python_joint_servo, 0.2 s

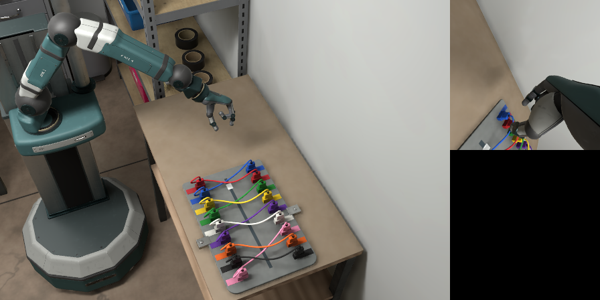R joints -62 26 96 15 -38, 363 562 187, 42 1 -91, -3 100 0, 24, tips 15 19 124, 15 74 125, 6 43 74. Torso joints 563. Base. Camera 1446 121 1434, -60 25 -76, 38 92 0
arm.servo_j([-1.090, 0.449, 1.673, 0.256, -0.661])
arm.gripper.move(0.024)
arm.move_thumb(0.015, 0.019, 0.124)
arm.move_index(0.015, 0.074, 0.125)
arm.move_middle(0.006, 0.043, 0.074)
torso.move(0.563)
base.move(0.000, 0.000, 0.000)

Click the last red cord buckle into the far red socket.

finish()
